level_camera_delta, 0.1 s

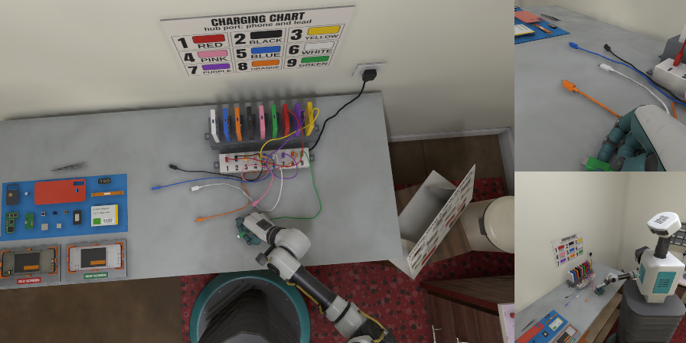R -61 1275 14, -45 86 -26, -54 -4 84, 1, tips 18 34 105, 18 58 108, 6 44 67, -10 40 60, -21 39 54. Base. Camera 2091, -1 99 17, 100 1 0

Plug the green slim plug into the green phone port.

R500503499500500500499t499506498i501493497m500500497r500501498l500501498 B500500500
